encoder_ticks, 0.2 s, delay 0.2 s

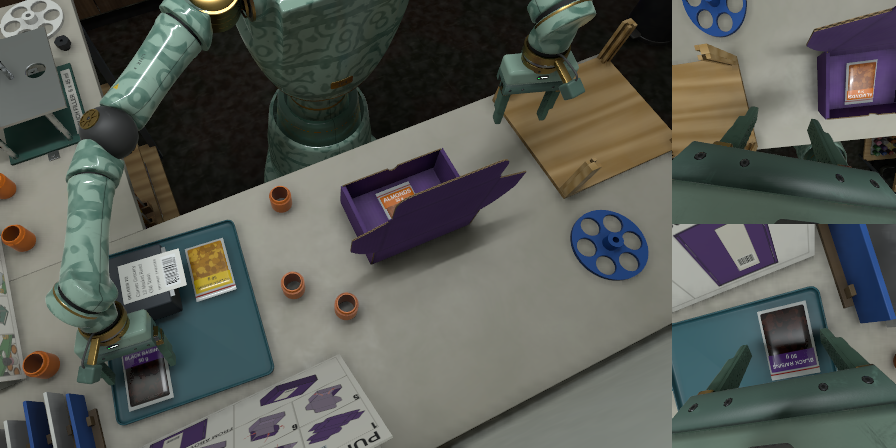R joints 78 60 -52 49 98 -84 16, 621 -612 51, 39 -5 -92, -12 -99 0, 97. L joints 134 40 -107 105 138 -102 71, 520 186 211, 14 0 -99, -36 -93 -6, 70. Torso joints 233. Camera 851 -346 907, -36 18 -92, 42 91 1
2934,2727,1456,2609,3159,1094,2227,97,3569,2508,831,3237,3613,892,2855,70,233

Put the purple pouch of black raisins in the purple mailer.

2922,2725,1457,2607,3155,1110,2219,97,3569,2507,830,3237,3612,892,2856,70,233
